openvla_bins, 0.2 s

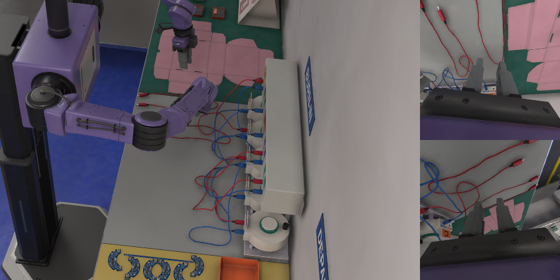R -60 -102 2074, -18 23 96, -94 -32 -10, 26. L -88 -280 2183, 4 75 66, 38 -62 68, 27. Base. Camera 2329, 9 -71 -70

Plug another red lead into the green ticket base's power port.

98 132 139 131 89 76 70 128 128 128 128 128 128 73 128 128 128
